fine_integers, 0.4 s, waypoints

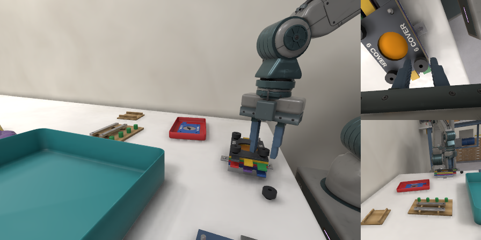R 337 128 65, 0 0 -100, -91 41 0, 33. Base. Camera 416 521 231, 28 -92 -28, -96 -29 2
33718,12830,6514,17092,-26340,-60,3250,0,0,0

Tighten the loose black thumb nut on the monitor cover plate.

33739,12815,6581,26748,-16422,-33,3250,-2,1,-4
